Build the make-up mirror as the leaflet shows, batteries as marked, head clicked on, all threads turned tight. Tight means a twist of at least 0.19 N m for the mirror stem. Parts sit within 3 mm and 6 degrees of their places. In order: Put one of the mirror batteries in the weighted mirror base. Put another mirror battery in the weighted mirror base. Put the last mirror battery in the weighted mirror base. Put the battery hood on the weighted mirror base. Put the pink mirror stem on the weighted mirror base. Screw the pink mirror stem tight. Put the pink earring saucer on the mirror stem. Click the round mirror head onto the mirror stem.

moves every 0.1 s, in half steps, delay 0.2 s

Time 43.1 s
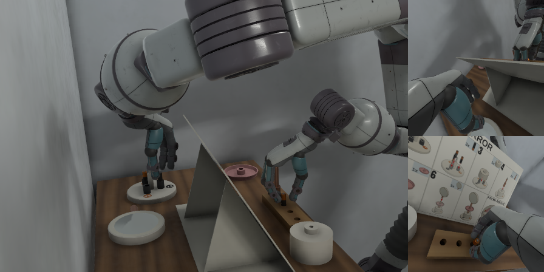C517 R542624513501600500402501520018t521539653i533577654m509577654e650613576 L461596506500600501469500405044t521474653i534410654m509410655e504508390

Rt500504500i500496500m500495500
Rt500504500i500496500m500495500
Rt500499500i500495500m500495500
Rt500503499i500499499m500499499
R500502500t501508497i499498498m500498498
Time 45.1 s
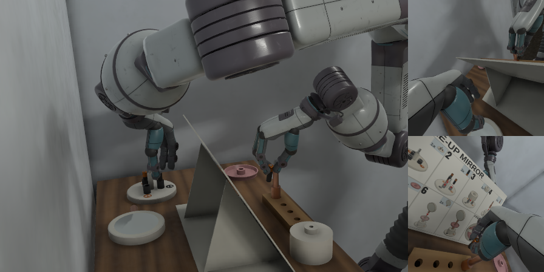C517 R532602516485596524402482512003t522547652i534572654m509568653e629617572 L461596506500600500469500405044t521474653i534410654m509410655e504508391

R416410521548492519500e374484512
R413416526543492516500e382476521
R409422528541492514500e389470528
R404428531536492509500e396466533
R398432534531490505500e404462533
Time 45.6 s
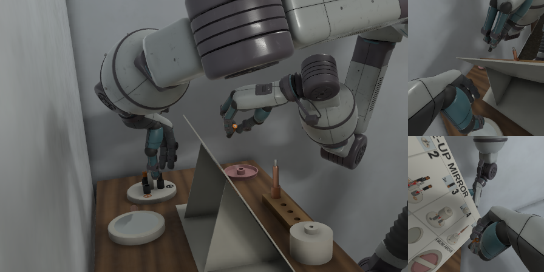C517 R512579522467575558407463494003t522547652i534572654m509568653e595614573 L461595506500600500469500405044t521474653i534410654m509410655e504508391

R391444539522490499500e414460534
R387460544511488490500e424462530
R382478551497484478500e437464524
R383504555481482469500e452470516
R393534553466482463500e469482509
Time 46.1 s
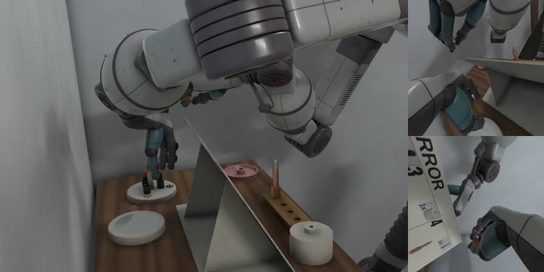C517 R485561532459555573410464477003t522547652i534572654m509568653e570604580 L461596506500600500469500405044t521474653i534410654m509410655e504508390

R407560549455480458500e481488511
R424580544447480458500e491486536
R439592540445482460500e504492536
R453610538445484462500e519506519
R462624530446486466500e526504534
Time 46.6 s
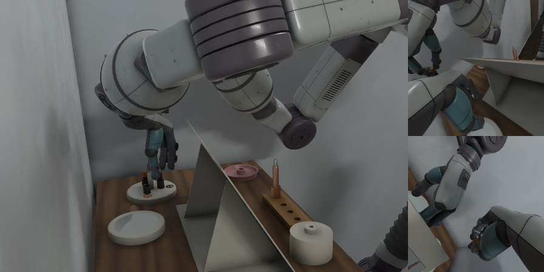C517 R455571545473584547406489467002t522547652i534572654m509568653e561598585 L461596506500600501469500405044t521474653i534410654m509410655e504508390

R473626524453490471500e530504538
R483620521462494478500e531512519
R494600511475496486500e530518499
R498574502487498494500
R500546500493500497500
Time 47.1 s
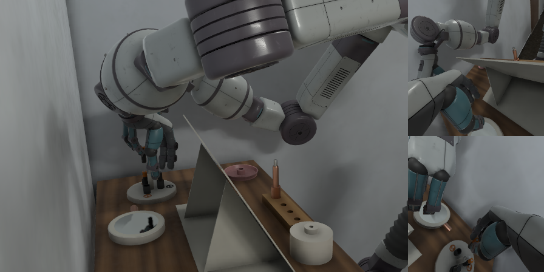C517 R447602551498600506409501459002t522547652i534572654m509568653e565598592 L461596506500600500469500405044t521474653i534410654m509410655e504508390

R502530500496500499500
R502514500
hold
hold
hold
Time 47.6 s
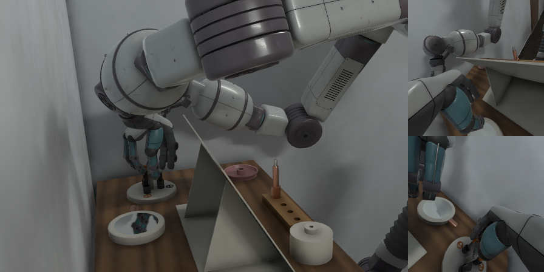C517 R447613551502600499409501458002t522547652i534572654m509568653e569601591 L461596506500600501469500405044t521474653i534410654m509410655e504508390

Rt500508498i498493498m499498500
hold
hold
Rt501505498i499495498m500499499
hold
hold
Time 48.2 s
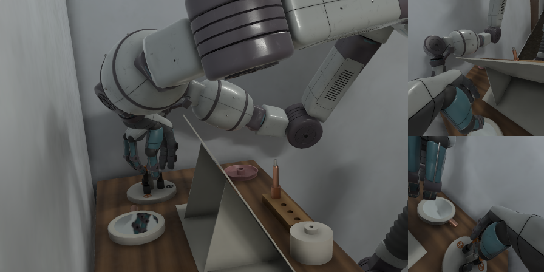C517 R447614551501600499409501458003t521547653i533571654m508568654e569601591 L461596506500600501469500405044t521474653i534410654m509410655e504508391

R498502502498500500500
R498506502494500501500
R498508502
R500512500
R500516500
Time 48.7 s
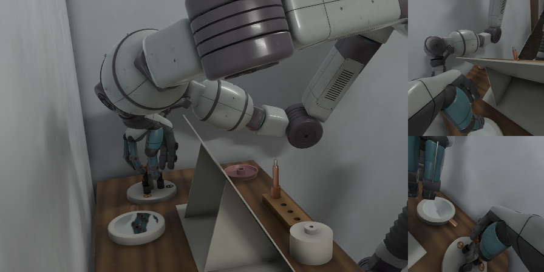C517 R447614551501600497409500458003t521546652i534571654m508568654e570601591 L461596506500600501469500405044t521474653i534410654m509410655e504508390

R500524500
R500530500
R500532500
R500528500
R500518500
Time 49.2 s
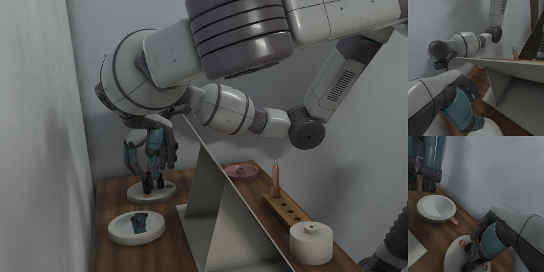C517 R447619551501600496409499458003t521546652i534571654m508568654e572602590 L461596506500600501469500405044t521474653i534410654m509410655e504508390

R502510500
hold
Rt501507498i499494498
Rt502508498m500498500
R500500500t502509498
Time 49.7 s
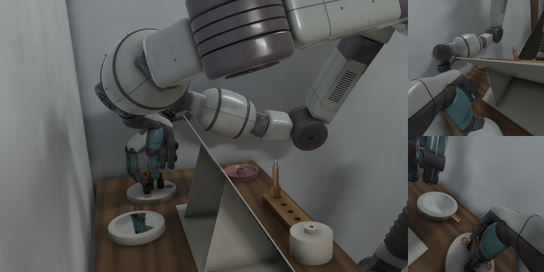C517 R447623551501600496409499458003t521546652i534571654m508568653e573603590 L461595506500600501469500405044t521474653i534410654m509410655e504508391

hold
Ri498493498
Rm500497499
R500500500
hold
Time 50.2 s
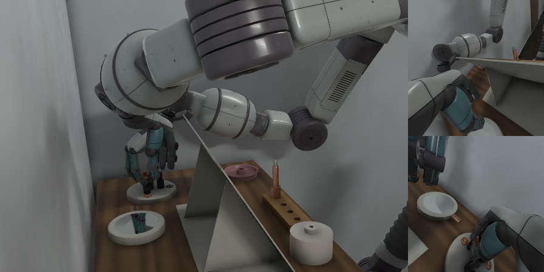C517 R447623551501600496409499458002t521547652i534571654m509568654e573603590 L461596506500600501469500405044t521474653i534410654m509410655e504508391

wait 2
Rm500498499
R500504500t501504499i499497499m500499500
R500506500500502500500t500499500i500501500m500501500
hold
R500504500500502500500t500499500i500501500m500501500
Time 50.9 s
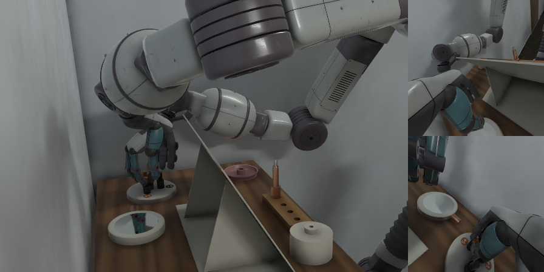C517 R447623551501600496409499458003t521547653i533571654m509568654e573603590 L461596506500600501469500405044t521474653i534410654m509410655e504508391

Ri500501500m500502500
Rt500499500i500501500m500502500
Rt500495500i500505500m500507500
Rt501494500i500506500m500509500
Rt501499500i500501500m500503500 Li500499500m500499500
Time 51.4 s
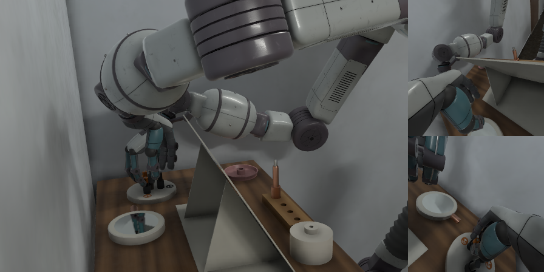C517 R447623551501600496409499459008t521544653i534574655m509570654e573603590 L461596506500600501469500405044t521474653i534410654m509410655e504508391

R498484500t500498500i500502500m500503500 L500484498500498498500t500504500i500496500m500496500
R500460502500498500500t500495500i500504500m500504500 L501462496501494496500t500508500i500492500m500492500
R526446500498490502500t500491500i500509500m501508500 L506430487505482491500t500510500i499490500m500490500e517472469
R564452498497480505500t500489500i500510500m500510500 L513408478507470483500t500511500i499489500m500489500e531462451
R601474508495484505500t500490500i500509500m500510500 L525392466510460474500t500511500i500489500m500489500e546462432
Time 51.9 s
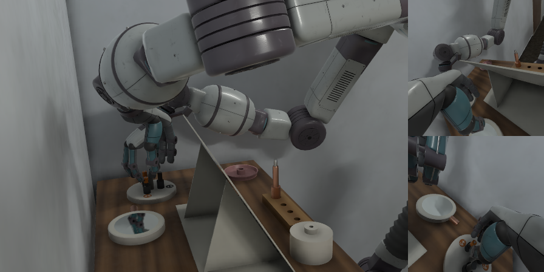C517 R447618551500600496409499458022t521538653i534580654m509579654e572602590 L461590505502600501472502404055t521480653i534404654m509404655e505507389

R617490526495494505500i500505500 L538388456513452470500t501512500i500489500m500489500e564464417
R626510539498508500500 L552402445513450468500t501512500i500489500m500489500e580470406
R621512548500520500500 L567412439513452470500t500512500i500489500m500489500e598474400
R618518554499530496500 L585442434512460474500t500511500i500490500m500490500e606486402
R617520559501538496500 L599468432509468478500e615498407
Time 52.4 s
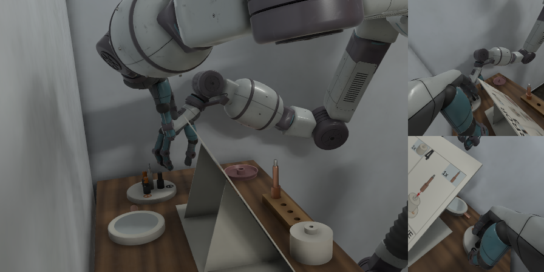C517 R474614557496600494411494455044t521527653i534590655m509590654e593606600 L471563495522596517513514402091t521497653i534386654m509386655e519497371

R613520563503546495500 L605500437504482487500e609508422
R610518566505550495500 L608522442e602514437
R604522567505550493500e621508457 L608550451498508500500e584518452
R593520564505550493500e605506449 L600562456497516507500e571518464
R575518553505544493500 L595574463494524511500e555516473
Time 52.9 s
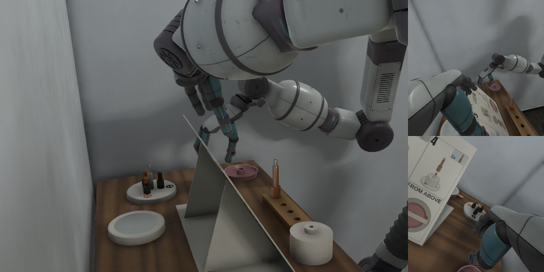C517 R504618573497600496400496491044t521526653i534590655m509590654e629610598 L499560479529592527534516407108t521507653i534378654m509378655e547497348

R553512542505534495500 L590580466492528515500
R530508526506520497500 L586588470491532518500
R514504510504510497500 L585592474491534518500
R502502502 L582596479489536520500
L580598479489538522500
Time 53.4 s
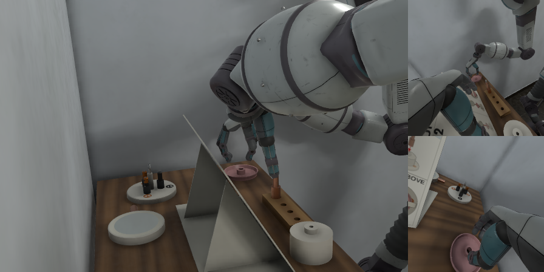C517 R518621584499600499402499520044t521526653i534590655m509590654e648611588 L521579470522596517513514402108t521507653i534378654m509378655e563501341

L572596483489536522500
L565590486489534520500e481516507
L549572490493528517500e477510510
L531552493496520511500e481510509
L518530497497510505500
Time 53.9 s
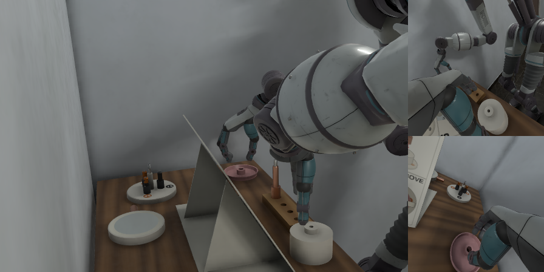C517 R518621584500600500402500521044t521526653i534590655m509590654e648611588 L541607464504600502476503403108t521507653i534378654m509378655e562507341

L506512499498504502500
hold
hold
hold
hold
hold
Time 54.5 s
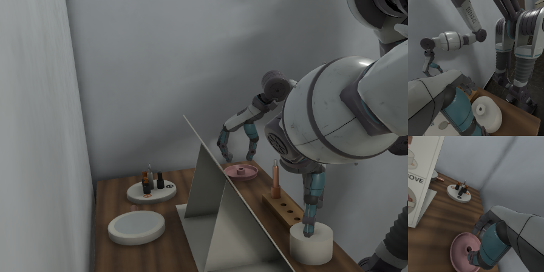C517 R518621584500600500402500521044t521526653i534590655m509590654e648611587 L544612463500600500469500405108t521507653i534378654m509378655e560508342

L500502502
L502504502
L502508502
L502512502
L500520500
L500530500
L500538500
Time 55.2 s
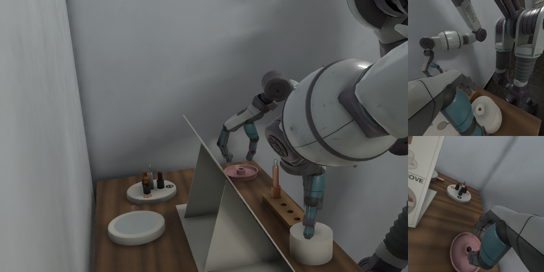C517 R518621584500600500402500521044t521526653i534590655m509590654e648611587 L545614464500600500469500405108t521507653i534378654m509378655e559509343

L500542500
L500534500
L500524500
L500512500
hold
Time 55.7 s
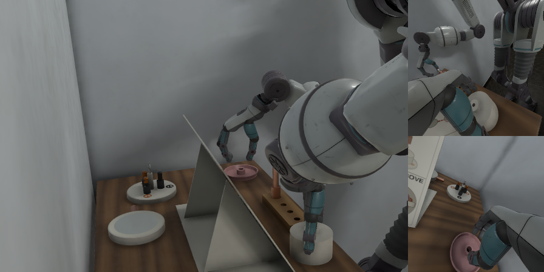C517 R518621584500600500402500521044t521526653i534590655m509590654e648611587 L545623464500600500469500405108t521507653i534378654m509378655e555513345

L500500500
hold
Lt500497500i500502500m500501500
Lt500494500i500506500m500504500
hold
Lt500495500i500505500m500505500
Lt500494500i500505500m500505500
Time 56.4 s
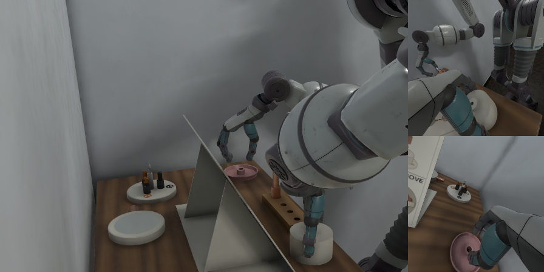C517 R518621584500600500402500521044t521526653i534590655m509590654e648611587 L545625464500600500469500405100t522502653i534382655m509381655e554513346

Lt500494500i500506500m500505500
Lt500495500i500506500m500505500
Lt500499500i500501500m500505500
Lm500505500
Lt500498500i500502500m500500499
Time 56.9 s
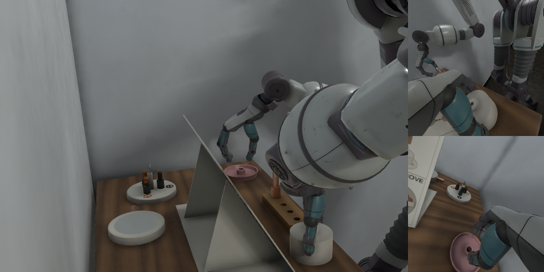C517 R518621584500600500402500521044t521526653i534590655m509590654e648611587 L545625464500600500469500405088t522496653i534389654m509388655e554513346

Lt500491501i500505501m500502500
Lt500483500i500508500m500505499
L500496502t501480500i499510500m500509499
L496478513
L492456528502500498500i499511500e485490506
L483438557506500497500t501481500e458486519
L473428585506502497500
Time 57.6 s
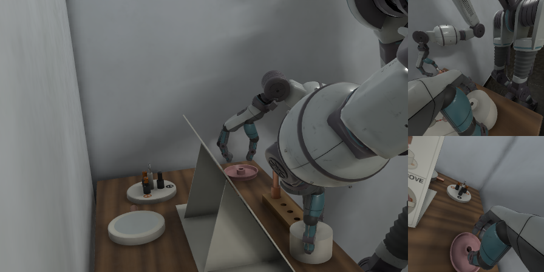C517 R518621584500600500402500521044t521526653i534590655m509590654e648611587 L544623465500600500469500405084t521494653i534389654m509389654e554513346

L467424600506502497500
L464428605508502497500
L460430606508502497500
L456432606508502497500e408486573
L452434607508500499500e411482579
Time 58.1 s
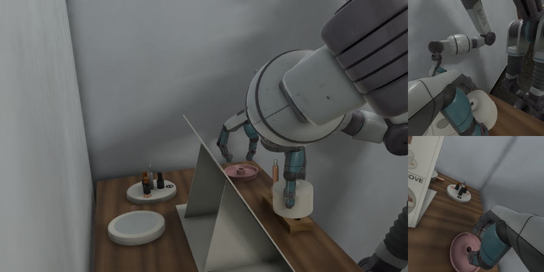C517 R518621584500600500402500521044t521526653i534590655m509590654e648611587 L537605486503600505468505405084t521494653i534390654m509390654e536511356

L450436607508500499500e418482582
L448440607508500497500e424486583
L442440606e430484586
L438446605506502499500e437488589
L431448604506502499500e443490588
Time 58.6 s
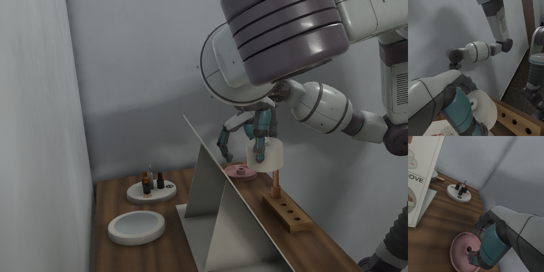C517 R518621584500600500402500521044t521526653i534590655m509590654e648611588 L525587515505599510467511406084t521494653i534390654m509390654e513507377

L425454601e449494587
L419460600504500499500e453498588
L410468595e459500589
L403480590e463506589
L393492580499498504500e469510586
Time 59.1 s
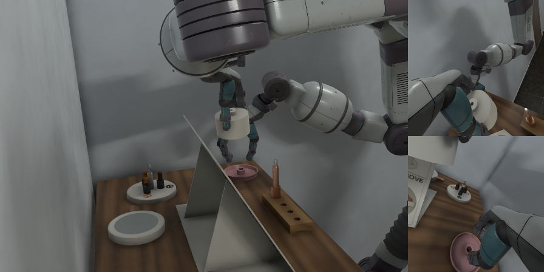C517 R518621584500600500402500521044t521526653i534590655m509590654e648611587 L506573543508599513466515407084t521494653i534390654m509390654e498504402

L385508567497498505500e475516583
L380524547495498505500e482518576
L377542529493496505500e487524569
L382560508491496506500e491528558
L389572491489496508500e493528548
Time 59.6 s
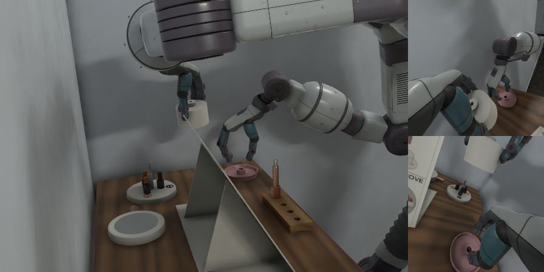C517 R518621584500600500402500521044t521526653i534590655m509590654e648611587 L478572562507599511467513407084t521494653i534390654m509390654e490508425

L403578475489496508500e497528535
L420576468489498508500e500526524
L445562470491498507500e502522514
L468548477e503516506
L486524486e502506500
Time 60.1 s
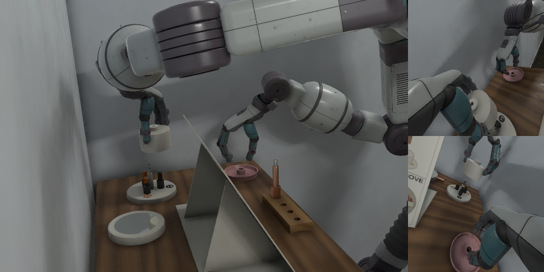C517 R518621584500600500402500521044t521526653i534590655m509590654e648611588 L450590560503600503469503405084t521494653i534390654m509390654e488516438

L497510492498500502500
hold
hold
hold
hold
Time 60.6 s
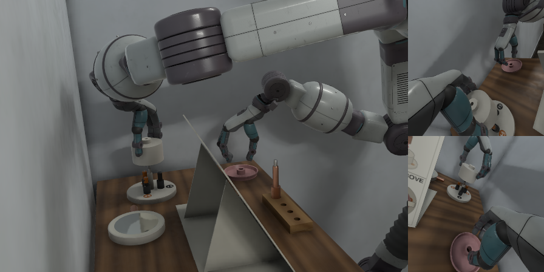C517 R518621584500600500402500521044t521526653i534590655m509590654e648611587 L446596557500600500469500405084t521494653i534390654m509390654e489518439

hold
L500502502498500500500
L501504504
L501508504
L500512502
L500522500
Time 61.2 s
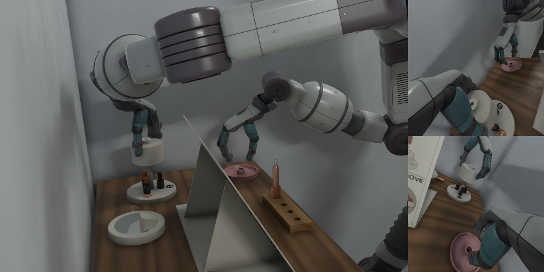C517 R518621584500600500402500521044t521526653i534590655m509590654e648611587 L446596557500600499469499405084t521494653i534390654m509390654e489518439

L500532500
L502542500
L500546500
L500550500e504522512
L500548500
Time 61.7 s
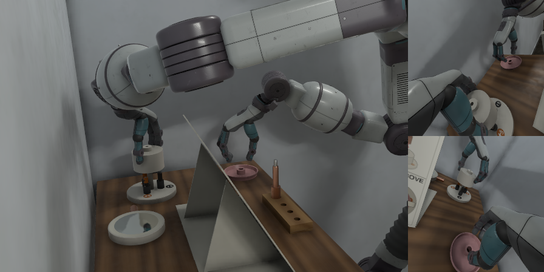C517 R518621584500600500402500521044t521526653i534590655m509590654e648611587 L446603557500600499469499405084t521494653i534390654m509390654e489522441

L500548500
L502548500t502481499i498511500m500508500
L500538500
L500526500
L500512500
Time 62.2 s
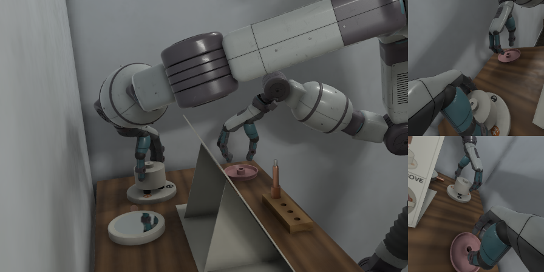C517 R518621584500600500402500521044t521526653i534590655m509590654e648611587 L446617557500600499469499405084t521494653i534390654m509390654e491530444

hold
L502504500
hold
L500504500t501486500i499508500m500506500
Lt500495500i500503500m500502500
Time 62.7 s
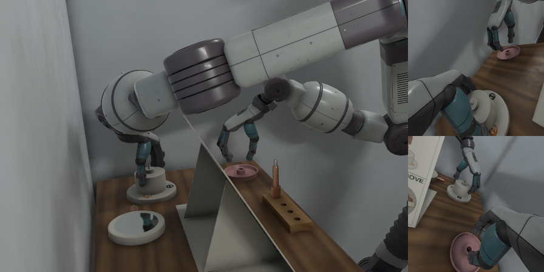C517 R519621584500600500402500521044t521526653i534590655m509590654e648611587 L446620557500600500469500405084t522494653i533390654m509390654e492532444

L500502500498502498500t500501500i500499500m500499500
hold
Li500499500m500499500
Lt501500500i500499500m500499500
Lt500502500i500497500m500497500
Lt500507500i500493500m500493500
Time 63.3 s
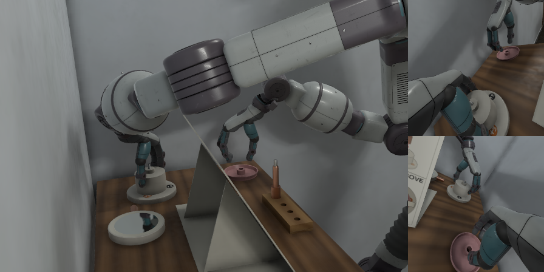C517 R518621584500600500402500521044t521526653i534590655m509590654e648611587 L446620557501600499469499405089t522497653i534388654m509388654e492532445

Lt499508500i500493500m500492500
Lt499505500m500495500
L500484500500500502500t499501500i500499500e495484493
L500460500e492472485
L503436506500496502500e491458481
L511422519500490500500e490448485
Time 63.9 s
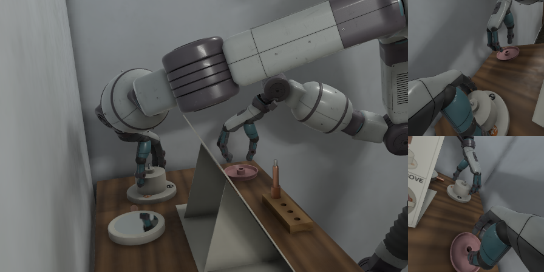C517 R518621584500600500402500521044t521526653i534590655m509590654e648611587 L446618557500600499469499405104t521504653i534381654m509380654e491531445

L536420535498480500500e488432490
L569430550494472499500e486418498
L593440550492468499500e486408502
L607448536494470501500e490404500
L615456512496474501500e496402490
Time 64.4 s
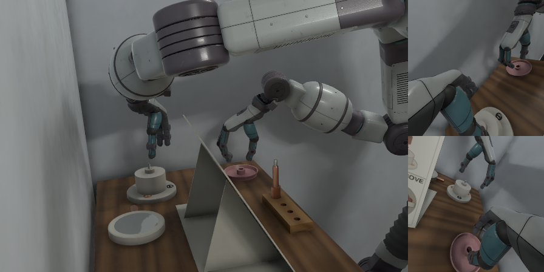C517 R518621584500600500402500521044t521526653i534590655m509590654e648611587 L454601564500600497482497402103t521504653i534381654m509380654e488515441

L620464491498476500500e502408486
L619476471500480498500e504428477
L617482459502486498500
R500500500 L613490448502490498500
L608494439502492500500
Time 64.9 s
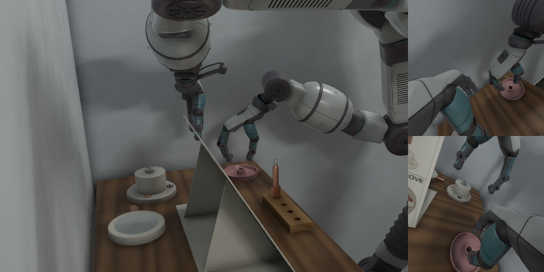C517 R519621584500600500402500521044t521526653i534590655m509590654e648611587 L487590565500600493506493400103t521504653i534381654m509380654e487490439

L604500429502494500500e513518431
L601506423502496500500e517528426
L597508420504498499500e520536420
L592514417504500497500e525544415
L582518416504502497500e529542416
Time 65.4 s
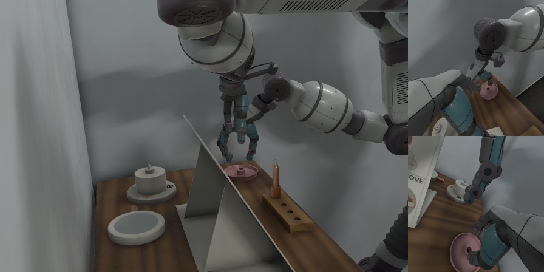C517 R518621584500600500402500521044t521526653i534590655m509590654e648611587 L513589549499600496512496401103t521504653i534381654m509380654e490492422

L573518422504502499500e534538420
L557522436502502500500
L538516456502504500500
L521514477
hold
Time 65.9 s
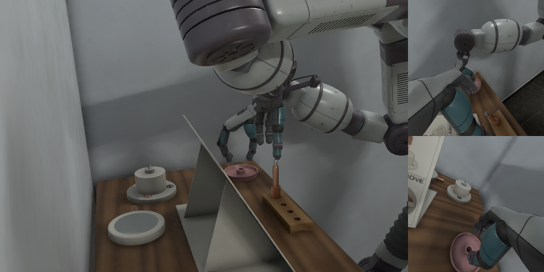C517 R519621584500600500402500521044t521526653i534590655m509590654e648611587 L534594528499600500511500401103t521504653i534381654m509380654e498504400

hold
hold
L500500500
hold
hold
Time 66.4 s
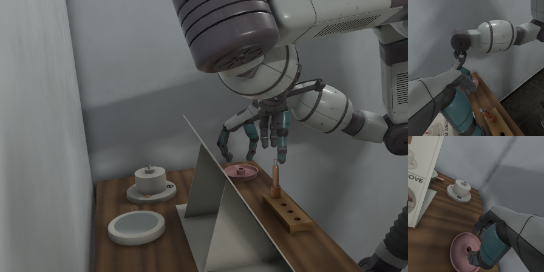C517 R518621584500600500402500521044t521526653i534590655m509590654e648611587 L536596526500600500510500400103t521504653i534381654m509380654e500506397

L500500500
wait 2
L500516502t500496500i500504500m500503500
L500534502500500498500t500492500i500507500m500506500
L500554500t500490500i500510500m500509500
L498564500t500489500i500510500m500510500e505550503
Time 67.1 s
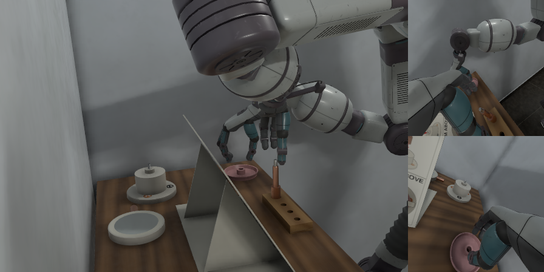C517 R519621584500600500402500521044t521526653i534590655m509590654e648611587 L536598526500600500510500400099t521502653i534383654m509382654e500506397

L502572500t500489500i500511500m500511500e505554505
L502570500t500489500i500511500m500511500e509554503
L502564500t500489500i500511500m500511500e511550502
L500556500t500490500i500511500m500511500e509544503
L500544500t500491500i500510500m500511500e506534501
